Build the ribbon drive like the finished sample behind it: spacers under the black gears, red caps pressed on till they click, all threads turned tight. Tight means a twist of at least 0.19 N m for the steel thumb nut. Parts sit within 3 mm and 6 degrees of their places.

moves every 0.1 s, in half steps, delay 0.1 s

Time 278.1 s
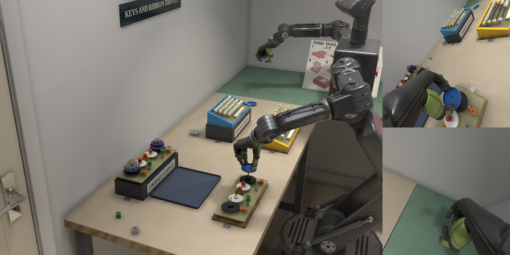C525 R601673854500600500427500568009t517530606i518565608m506543574r490540566l478539559e696621830 L549693591500600500551500414036t514480624i524429625m506427625r490457555l478458551e629621573

L498504501
L500504500
L502504499
L503502501
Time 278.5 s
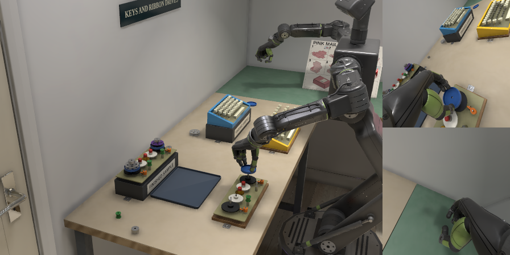C525 R601673854500600500427500568009t517530606i518565608m506543574r490540566l478539559e696621830 L548694591504600500551498414036t514480624i524429625m506427625r490457555l478458551e627622574

L503502501
L503504501
L502504499
L502504499
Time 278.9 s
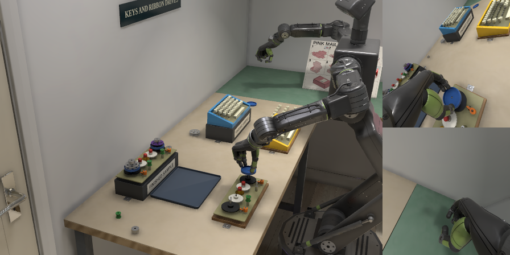C525 R601673854500600500427500568009t517530606i518565608m506543574r490540566l478539559e696621830 L548696591504600500551498414036t514480624i524429625m506427625r490457555l478458551e627622574

hold
hold
hold
L501502502
L501506502
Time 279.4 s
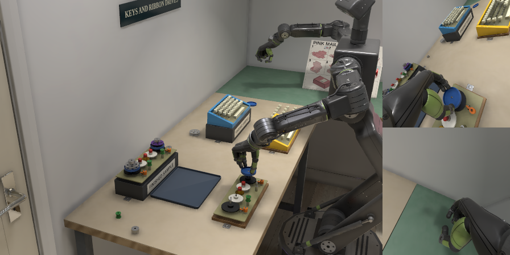C525 R601673854500600500427500568009t517530606i518565608m506543574r490540566l478539559e696621830 L548696591504600500551498414036t514480624i524429625m506427625r490457555l478458551e626622574

L500508500
L502508499
hold
L503500501
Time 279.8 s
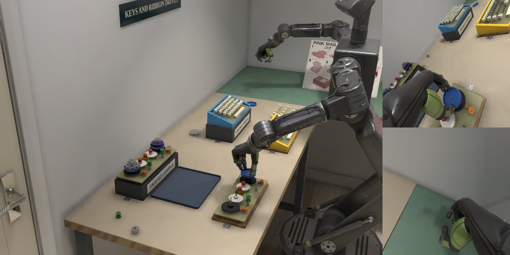C525 R601673854500600500427500568009t517530606i518565608m506543574r490540566l478539559e696621830 L548698591504600500551498414036t514480624i524429625m506427625r490457555l478458551e626622574

hold
hold
L500506500
L500512500
L502512499
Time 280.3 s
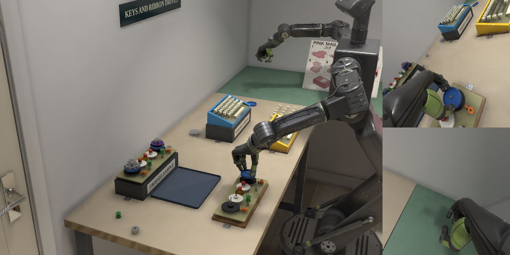C525 R601673854500600500427500568009t517530606i518565608m506543574r490540566l478539559e696621830 L548700591504600500551498414036t514480624i524429625m506427625r490457555l478458551e625622574

L502510499
L503506501
L503502501
hold
